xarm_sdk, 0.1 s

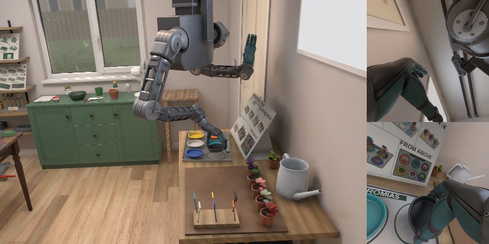R 183 -55 973, 8 1 -100, 99 8 8, 93, tips 15 -7 124, 22 101 125, 4 100 126, -12 97 121. L 234 227 1481, 34 -84 42, -1 -45 -89, 96, tips 15 12 123, 21 -106 124, 4 -106 125, -13 -107 122. Base. Camera 893 -1374 1688, -54 77 -36, 83 56 -4
right.set_servo_cartesian([183.1, -55.1, 973.3, 175.6, -0.1, 94.5])
right.set_gripper_position(823)
right.move_thumb(14.9, -7.2, 124.2)
right.move_index(21.5, 101.4, 125.5)
right.move_middle(4.3, 100.0, 125.6)
right.move_ring(-12.2, 96.7, 121.3)
left.set_servo_cartesian([234.4, 226.9, 1481.5, -64.8, -9.4, -162.0])
left.set_gripper_position(850)
left.move_thumb(15.1, 12.0, 123.1)
left.move_index(21.1, -105.7, 124.2)
left.move_middle(4.0, -106.2, 125.3)
left.move_ring(-12.5, -106.9, 121.5)
base.move(0.0, 0.0, 0.0)

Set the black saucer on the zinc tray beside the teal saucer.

right.set_servo_cartesian([179.9, -43.4, 973.3, 175.4, 0.0, 94.7])
right.set_gripper_position(694)
right.move_thumb(14.8, 7.2, 126.3)
right.move_index(20.9, 94.9, 126.8)
right.move_middle(4.6, 96.0, 125.8)
right.move_ring(-12.3, 95.4, 121.6)
left.set_servo_cartesian([234.5, 226.6, 1481.4, -64.8, -9.4, -162.0])
base.move(0.1, -0.1, 0.0)
